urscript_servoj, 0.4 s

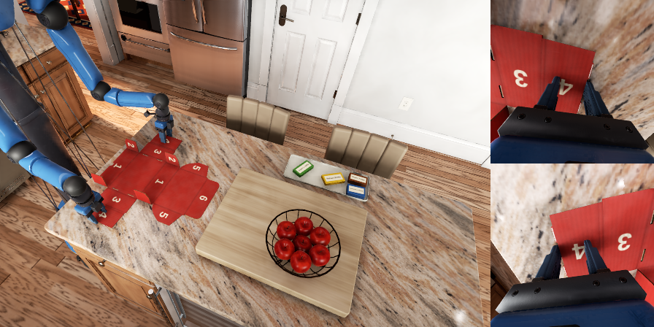R joints 9 10 88 4 -99 -8, 494 -263 15, 0 7 -100, 0 100 7, 46. L joints 8 10 89 4 -99 -7, 492 260 15, 0 -8 -100, -1 100 -8, 47. Torso joints 830. Base. Camera 1285 -668 1123, -23 63 -75, 92 38 4
servoj([0.1544, 0.1728, 1.5418, 0.0751, -1.7250, -0.1462]) # right
rq_move(131) # right
servoj([0.1482, 0.1677, 1.5479, 0.0764, -1.7267, -0.1294]) # left
rq_move(128) # left
set_torso([0.830])
set_base([0.000, 0.000, 0.0000])

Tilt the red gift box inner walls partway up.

servoj([0.1460, 0.1763, 1.6071, 0.0869, -1.7933, -0.1312]) # right
rq_move(133) # right
servoj([0.1416, 0.1713, 1.6106, 0.0929, -1.7931, -0.1138]) # left
rq_move(131) # left
